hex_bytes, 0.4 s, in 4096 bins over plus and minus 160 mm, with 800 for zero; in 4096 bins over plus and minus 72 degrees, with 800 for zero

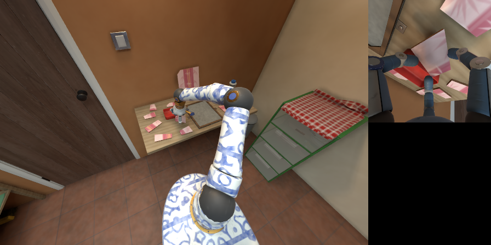R -34 632 635, -5 95 30, -82 13 -55, 52, tips 0 -30 133, 38 22 147, -26 13 132. Base. Camera 1498, 0 74 68, 100 0 0

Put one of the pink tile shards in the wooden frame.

93E61378B8266D0C57BBE800800800800800800800800800800800800
